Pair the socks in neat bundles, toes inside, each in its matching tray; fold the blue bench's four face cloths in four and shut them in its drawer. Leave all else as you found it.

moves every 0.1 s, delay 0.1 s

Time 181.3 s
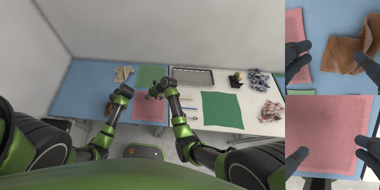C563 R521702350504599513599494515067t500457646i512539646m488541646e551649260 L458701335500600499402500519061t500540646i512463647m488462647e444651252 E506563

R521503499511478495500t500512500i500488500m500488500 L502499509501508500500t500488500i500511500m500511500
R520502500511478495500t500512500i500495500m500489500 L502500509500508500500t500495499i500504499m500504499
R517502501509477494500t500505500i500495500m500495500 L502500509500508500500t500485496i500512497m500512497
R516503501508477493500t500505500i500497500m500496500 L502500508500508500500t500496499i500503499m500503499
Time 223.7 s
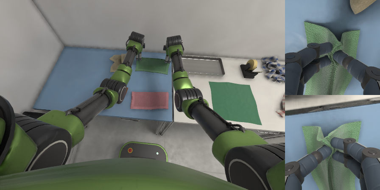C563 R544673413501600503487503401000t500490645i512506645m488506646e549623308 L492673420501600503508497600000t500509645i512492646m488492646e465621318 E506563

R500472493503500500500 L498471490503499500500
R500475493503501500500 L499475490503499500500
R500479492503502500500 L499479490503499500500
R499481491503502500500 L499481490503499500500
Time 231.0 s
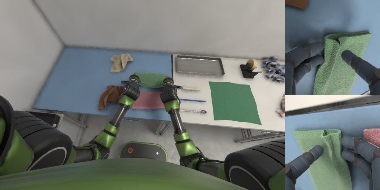C563 R540687368506587548485549414027t500477645i512521647m488522647e554651242 L487687374506587549505451587027t500523645i512479647m488479647e445651254 E506563

R499482494487501501500 L498482494487499501500
R498476495484502502500 L497476494484498501500
R497471494482502502500 L497470494482498501500
R495464493482502503500 L496464493482499502500
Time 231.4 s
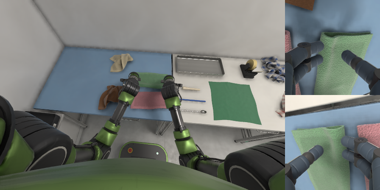C563 R539682366505592538484538409027t500477645i512521647m488522647e553651246 L486682372504592538504462592027t500523645i512479647m488479647e446651258 E506563

R495461492482501503500 L495461492482499502500
R496470493487501502500 L496470494487499501500
L498482496
hold
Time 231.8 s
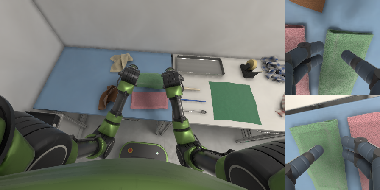C563 R538671363503598520481520404027t500477645i512521647m488522647e551649256 L485671369502598520503480598027t500523645i512479647m488479647e450649267 E506563

R500497499
hold
hold
B500503500
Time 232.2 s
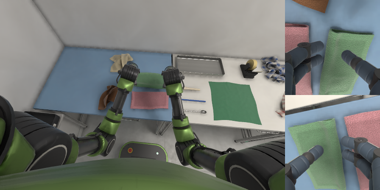C563 R538669363503598517481517403027t500477645i512521647m488522647e550649258 L485669369502598517502483598027t500523645i512479647m488479647e451649268 E506563

B500511500
B500523500
B500536499
B500547499
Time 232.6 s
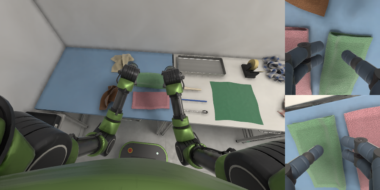C563 R537670363502598517480517403027t500477645i512521647m488522647e548649258 L484669369502598517502483598027t500523645i512479647m488479647e448649268 E506563

B500556499
B500561499
B499565499
B499565499
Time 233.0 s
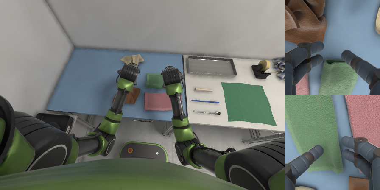C563 R537669363503598517481517403027t500477645i512521647m488522647e550649258 L484669369502598517502483598027t500523645i512479647m488479647e451649268 E506563

B500564499
B500560499
B500554499
R501500499 B500545500
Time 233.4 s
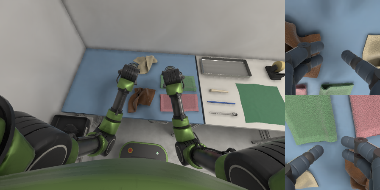C563 R538669363503598517480517403027t500477645i512521647m488522647e551649258 L485669369502598517502483598027t500523645i512479647m488479647e451649268 E506563

B500535500
B500523500
B500511500
hold
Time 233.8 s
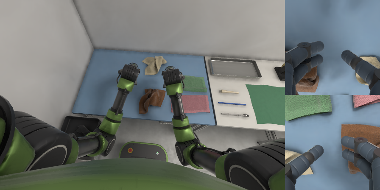C563 R539669363503598517481517403027t500477645i512521647m488522647e552649257 L486670369503598517502483598027t500523645i512479647m488479647e453649268 E506563

hold
hold
hold
hold
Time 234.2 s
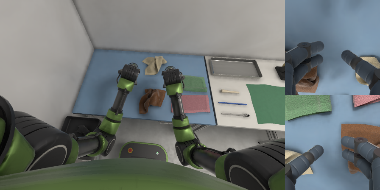C563 R537670363502598517480517403027t500477645i512521647m488522647e550649258 L484669369502598517502483598027t500523645i512479647m488479647e450649268 E506563

R496498497499500500500t500493500i500507500m500506500 L500499492499500500500t500504500i500496500m500496500
R495496495498500500500 L502499485498500500500
R493494491496499501500 L505500475496500501500t500503500m500497500
R491493489495499501500t500498500 L506500469494500501500
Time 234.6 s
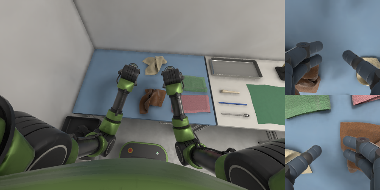C563 R537669362503599516480516403035t500473645i512525647m488525647e550649258 L485669367502599516502484599032t500525645i512476647m488476647e451649267 E506563

R488493487493499501500 L507501464493500501500
R486494487492499501500 L508501461493500500500
R486494486492499501500 L508502459492499501500
R486495486492499501500 L509502458492499501500
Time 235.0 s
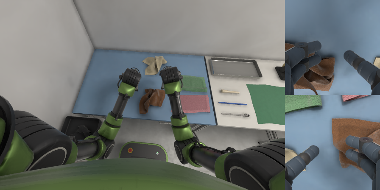C563 R533667359501600510481510402040t500471645i512528647m488527647e549649260 L487670356501600510502490599034t500526646i512475647m488475647e449650263 E506563

R486496485493498501500 L509502458493499501500
R486498485495498501500 L509503459494499500500
R486499485497498500500 L510506459496498500500
R486500485498498500500 L510508460498497500500
